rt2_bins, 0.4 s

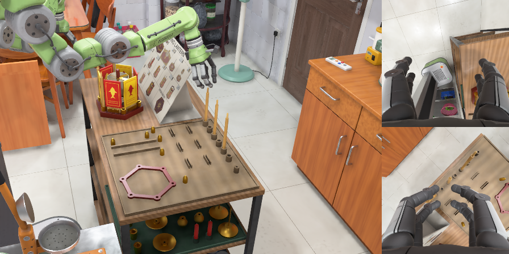R 687 -257 245, 20 -33 -92, -86 -51 0, 22, tips 18 -19 147, 18 19 147, -18 18 146, -18 -18 146. L 373 468 169, 0 0 -100, 89 -46 0, 126, tips 18 74 147, 18 -74 147, -18 -74 147, -18 74 147. Base. Camera -231 -1422 1028, 49 67 -56, 82 -56 4

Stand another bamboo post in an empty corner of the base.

0 143 89 112 122 125 171 209 128 128 128 128 128 128 128 128 128 128 128 128 128 128 128 128 128 128 0 128 128 128 128 128 128 128 128 128 128 128 128 128 128 128
